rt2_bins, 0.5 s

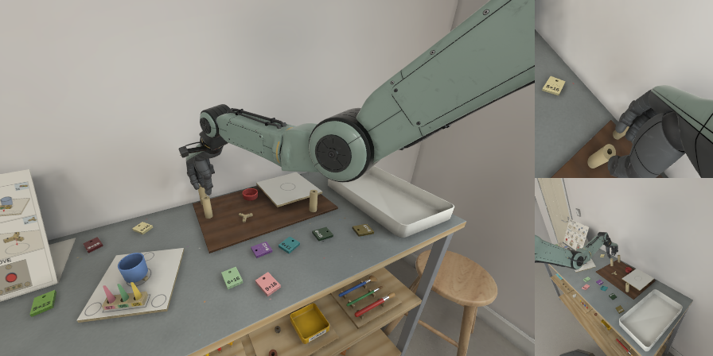R 782 290 127, 0 0 -100, 97 26 0, 37, tips 19 28 149, 31 84 150, 8 84 150, -13 48 79. Base. Camera 77 376 500, 81 -36 -46, -43 -90 -5

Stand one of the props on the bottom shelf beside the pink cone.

0 127 129 96 128 128 128 173 128 128 128 128 128 128 128 128 128 128 128 128 128 128 128
